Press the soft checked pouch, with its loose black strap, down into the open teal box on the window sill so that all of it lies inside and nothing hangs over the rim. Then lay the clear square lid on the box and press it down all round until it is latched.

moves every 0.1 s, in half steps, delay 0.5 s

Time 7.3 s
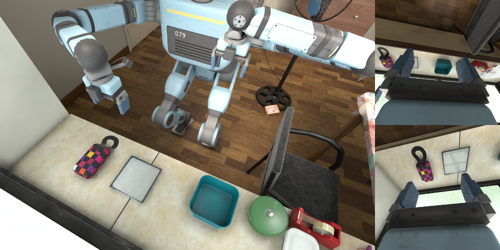C553 R445614360500600500591500458094e390589441 L542603394500600500591500458094e639574373

hold
R496496501 L493504498
R489490506 L483508494498500501500
R478478510e488474515 L460518485494500502500
R465464515e482456526 L439528478491500503500
R456450520e478460532 L421534472491500505500
R451446523e476464534 L411540467489500506500
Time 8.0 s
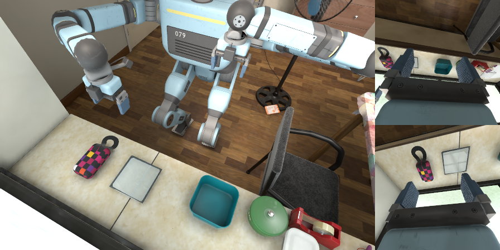C553 R445614360500600500591500458094e390589441 L542603394500600500591500458094e639574373

R449444523e480450537 L406544465488500507500
R447442524e479456540 L406544465488500507500
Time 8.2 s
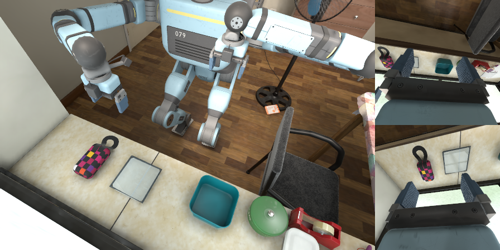C553 R443613361500600500591500458094e390589442 L540604393499600499591500458094e637574372

R451446523e483458536 L406542466488500507500
R456452520e488454536 L404542465488500507500
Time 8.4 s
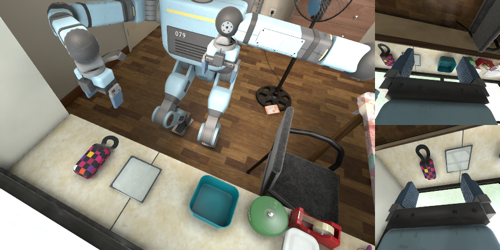C553 R439608363500600500591500458094e388584445 L532608390498600495591500458094e631574369

R465462515e491466529 L405542463488500507500
R478474510 L406542465488500507500
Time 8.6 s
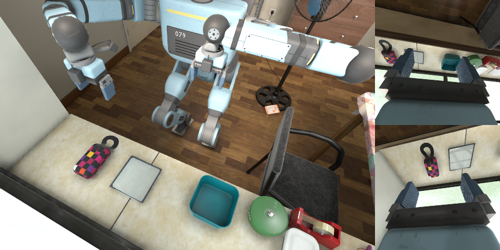C553 R434602365500600500591500458094e385580448 L522612387496600492591500458094e623574365

R487486505 L406542465488500507500
L406542465487500505500
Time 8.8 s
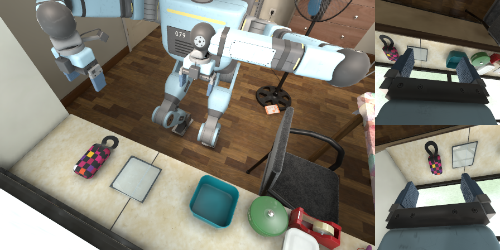C553 R428595368500600500591500458094e383575453 L512617383494599487591500458094e613575362

L406542465488500507500
L406542465488500507500
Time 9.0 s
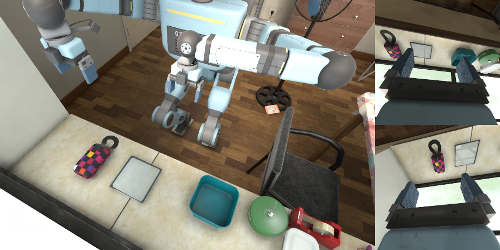C553 R423590370500600500591500458094e381570457 L501622379492598483591500458094e604576360

L406542465488500507500
L406542465488500507500
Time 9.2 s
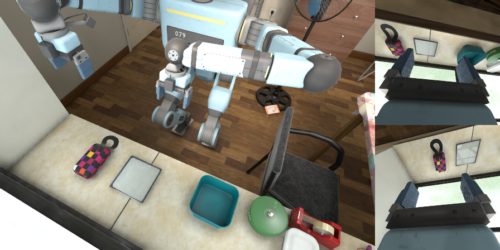C553 R422588371500600500591500458094e381568459 L491626375490597479591500458094e595577359

L406540465486500507500
L406542465486502507500
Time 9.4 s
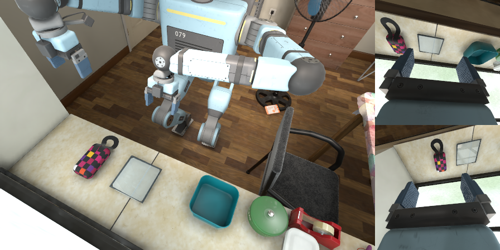C553 R421588371500600500591500458094e381568459 L481631371489596474591500458094e585579358

L406542465488502507500
L404542465488500507500
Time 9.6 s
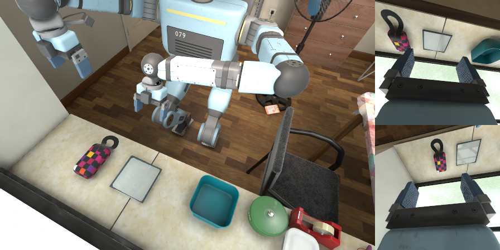C553 R421588371500600500591500458094e381568459 L471636367487594470591500458094e576582358

L406542465488500507500
L408544464488500507500
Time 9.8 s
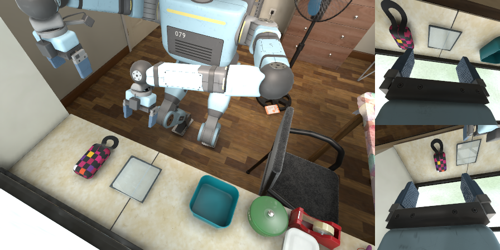C553 R421588371500600500591500458094e381568459 L460640364485593466591500459094e567585359

L410546465491500505500
L412552469492500503500
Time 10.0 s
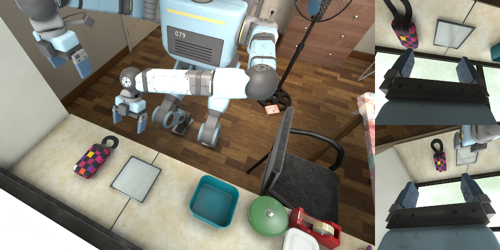C553 R421588371500600500591500458094e381568459 L450645360482591461591500458094e558588361

L419556472
L429554475
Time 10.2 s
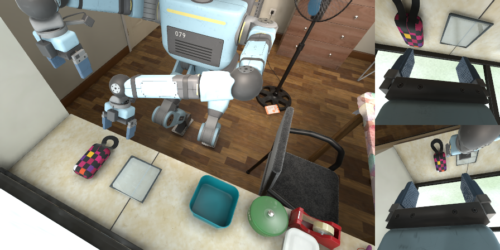C553 R421588371500600500591500458094e381568459 L440650356481588458591500458094e549591363

L446544480
L465528485
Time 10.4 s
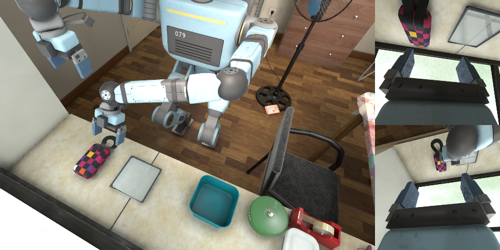C553 R421588371500600500591500458094e381568459 L430655352479586454591500458094e540595367

L482514492
L494506496
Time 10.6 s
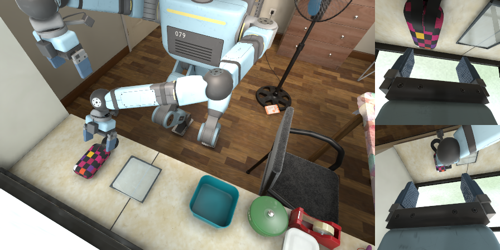C553 R421588371500600500591500458094e381568459 L420661349479585452591500458094e531600372

L499502498
hold
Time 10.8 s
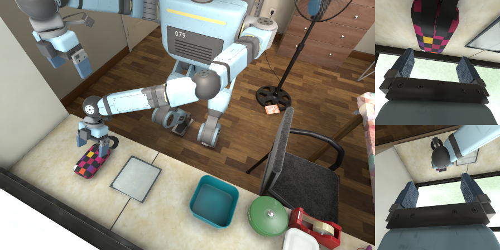C553 R421588371500600500591500458094e381568459 L413666347479585452591499458094e522606378

hold
L499506498
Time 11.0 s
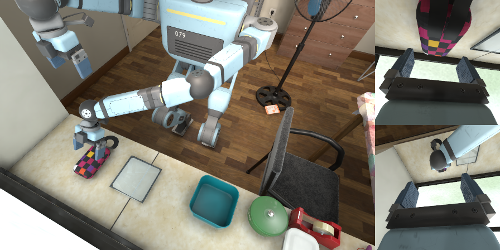C553 R421588371500600500591500458094e381568459 L410669345478585452591500458094e517610383

L499516496
R500500500 L499530496
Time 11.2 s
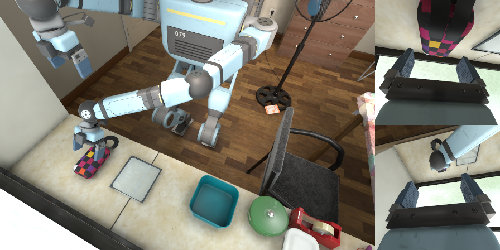C553 R421588371500600500591500458094e381568459 L409669345478585452591500458094e516610384

L498542494
L496548495
L495548493
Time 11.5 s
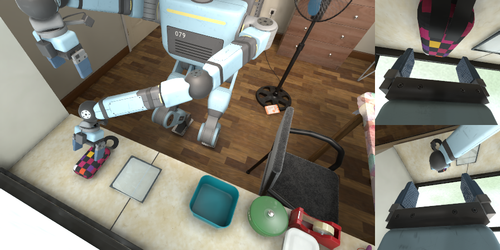C553 R421588371500600500591500458094e381568459 L409669345478585452591500458094e516610384

L498538494
L499528496
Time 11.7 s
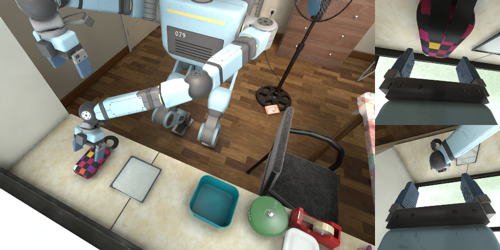C553 R421588371500600500591500458094e381568459 L409671345478585452591500458094e516611384

L499516498
hold
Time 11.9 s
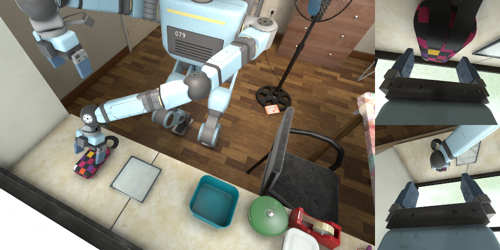C553 R421588371500600500591500458094e381568459 L409675344478585452591500458094e515614385

hold
L502498499500500500471
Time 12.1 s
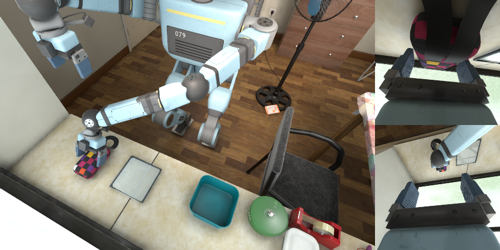C553 R421588371500600500591500458094e381568459 L409681343478585452591500458094e513618387

hold
hold
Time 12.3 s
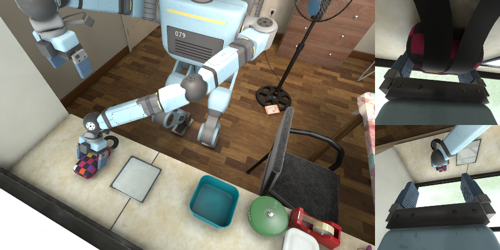C553 R421588371500600500591500458094e381568459 L408684343478585452591500458094e513620389

hold
hold
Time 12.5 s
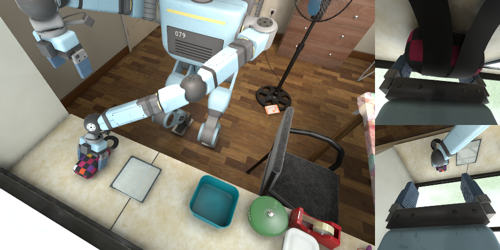C553 R421588371500600500591500458094e381568459 L408685343478585452591500458094e512620389

hold
hold
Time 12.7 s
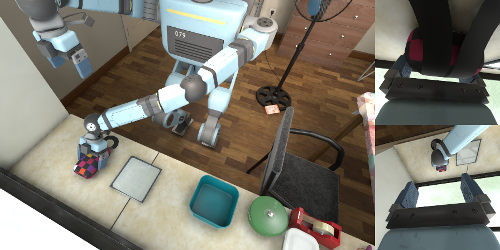C553 R421588371500600500591500458094e381568459 L408685343478585452591500458094e512620389

hold
hold
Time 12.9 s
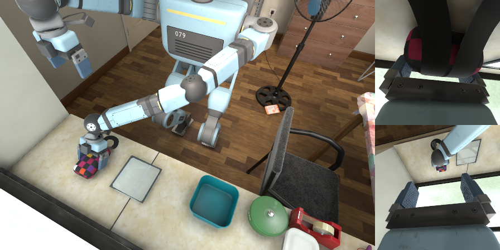C553 R421588371500600500591500458094e381568459 L408685343478585452591500458094e513620389

hold
L501492497
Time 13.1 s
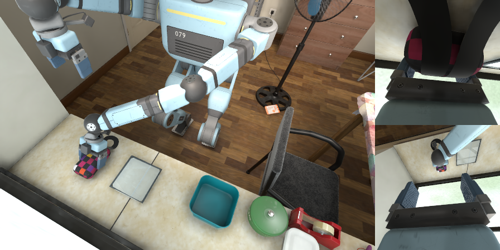C553 R421588371500600500591500458094e381568459 L408685343478585452591500458074e513620389

L505482496
L513466495498500501500
L523454492
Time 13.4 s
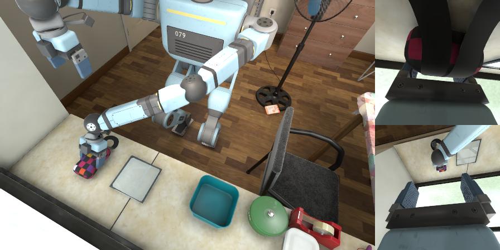C553 R421588371500600500591500458094e381568459 L408685343478585452591500458070e513620389

L537446484496500501500
L551444477497500503500
L567450469497500503500
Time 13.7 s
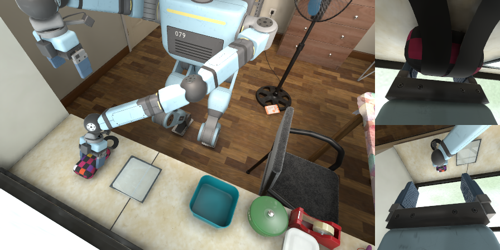C553 R421588371500600500591500458094e381568459 L409684343478585452591500458070e513620389

L579458466494500502500
L587464464494502502500
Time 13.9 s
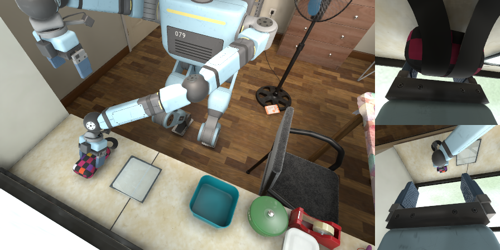C553 R421588371500600500591500458094e381568459 L410681342478585451591500458069e515617386

L590468460494502502500
L594470459494500502500
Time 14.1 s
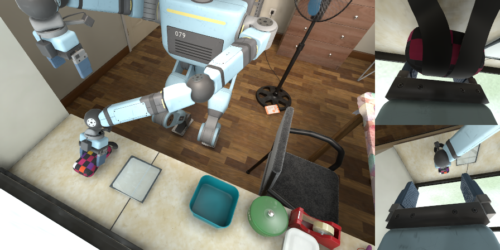C553 R421588371500600500591500458094e381568459 L414675341477584450591500458069e520612381

L594470459492500503500
L592470460494500502500
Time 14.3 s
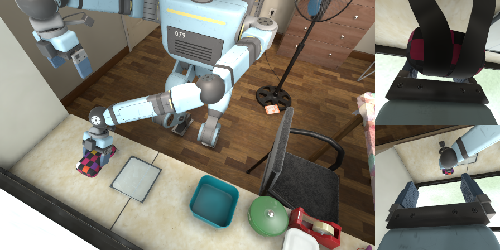C553 R421588371500600500591500458094e381568459 L421669338476583449591500458069e528607374

L592470460494500502500
L594468459494500502500
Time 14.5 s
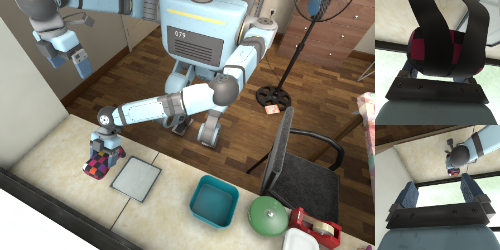C553 R421588371500600500591500458094e381568459 L430665334475581447591500457069e538603368

L592468460492500503500
L592468460493500505500
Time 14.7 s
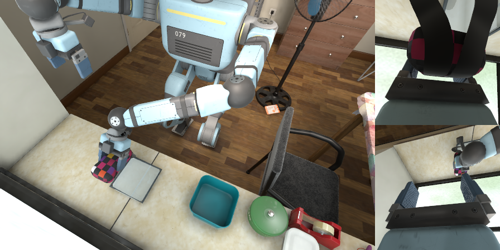C553 R421588371500600500591500458094e381568459 L440662329474580445590500457069e549599363

L592470460494498502500
L592472460494500502500
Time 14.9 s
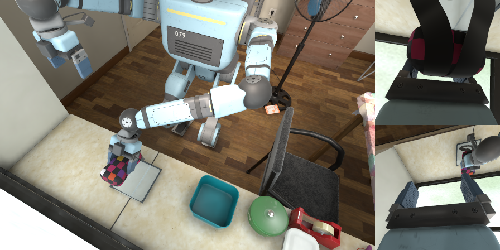C553 R421588371500600500591500458094e381568459 L450658325473578443590500457069e559596359

L592474460492500503500
L592480461492500503500
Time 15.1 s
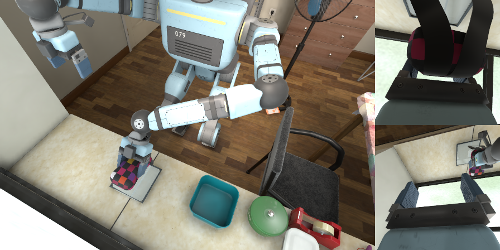C553 R421588371500600500591500458094e381568459 L461655321472576441590500457069e570593357

L592486460492500503500e583490512
L592490460493500505500
